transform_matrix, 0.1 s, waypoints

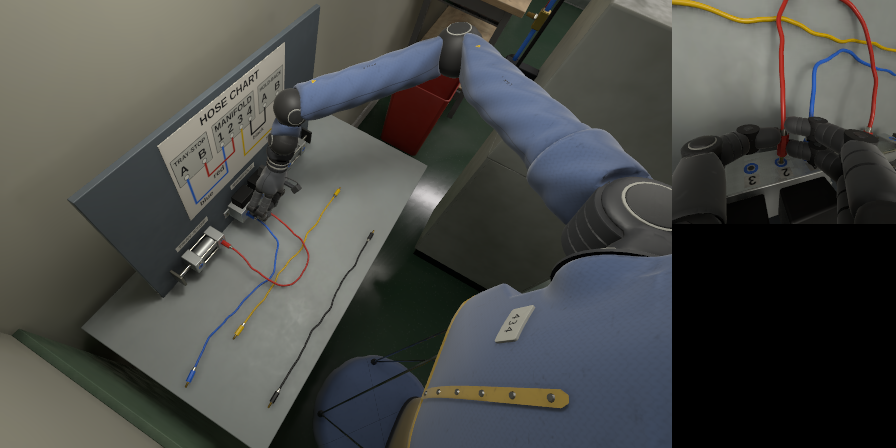R 734 -234 72, 1 34 -94, 0 94 34, 4, tips 0 -15 158, 15 9 161, -15 13 160. Base. Camera 383 207 1011, 13 -49 -86, -86 -49 15
matrix: -1.000 -0.002 0.014 0.734 0.003 0.942 0.337 -0.234 -0.014 0.337 -0.941 0.072; gripper: 0.004; thumb: 0.000 -0.015 0.158; index: 0.015 0.009 0.161; middle: -0.015 0.013 0.160
base: 0.000 0.000 0.000

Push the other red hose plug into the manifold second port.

matrix: -1.000 0.001 0.019 0.744 0.007 0.942 0.336 -0.235 -0.018 0.336 -0.942 0.071; gripper: 0.000; thumb: 0.000 -0.001 0.150; index: 0.015 -0.005 0.153; middle: -0.015 0.001 0.153
base: 0.001 0.000 0.000
